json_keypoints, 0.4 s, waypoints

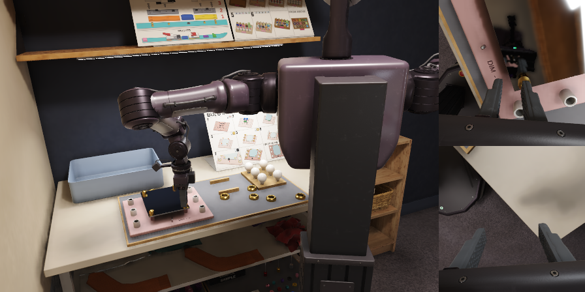R 426 -139 922, 0 0 -100, 99 -14 0, 69. L 191 469 859, 0 0 -100, 99 13 0, 25. Base. Camera -868 169 1459, 93 14 -34, 14 -99 -4
{"right": {"points": [426.2, -139.7, 1041.9, 381.9, -133.1, 922.0, 470.1, -145.8, 921.7]}, "left": {"points": [191.4, 469.3, 978.9, 213.2, 472.2, 858.8, 169.0, 466.7, 858.9]}, "base": [0.0, 0.0, 0.000]}

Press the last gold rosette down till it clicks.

{"right": {"points": [426.4, -140.4, 1041.3, 382.0, -133.8, 921.4, 470.3, -146.5, 921.2]}, "left": {"points": [191.6, 468.3, 966.8, 213.4, 471.4, 846.7, 168.7, 465.8, 846.9]}, "base": [0.1, 0.1, 0.000]}
